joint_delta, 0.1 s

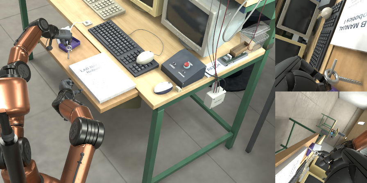R joints -43 47 21 101 35 -30 -125, 397 343 107, 88 24 -42, -24 97 5, 35, tips 13 6 105, 13 72 105, 5 37 62, -8 34 55. L joints 58 44 30 38 2 52 -72, 531 645 74, 24 21 -95, -95 24 -19, 0, tips 12 -34 105, 14 -42 105, 5 -38 53, -8 -36 47. Torso joints 10. Camera -230 -808 1399, 46 54 -71, 80 -59 8

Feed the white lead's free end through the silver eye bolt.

Rt500500500i500500500m499500500r500500499 L501502501497500501498500t502484494i503516493m500500500r500501501
